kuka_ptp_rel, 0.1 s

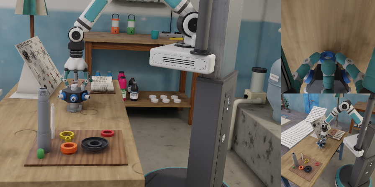R joints -37 42 102 -1 36 -124, 488 323 65, 0 -1 -100, -95 31 -1, 92, tips 0 -119 127, 110 -36 130, 13 18 146, 13 -17 93, -22 -8 147. Torso joints 667. Base. Camera -483 1528 482, 44 -85 -27, -88 -47 6

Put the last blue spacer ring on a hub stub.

PTP_REL {A1 -0.52, A2 -0.08, A3 0.06, A4 0.29, A5 -0.10, A6 0.25}
GRIP(77.6)
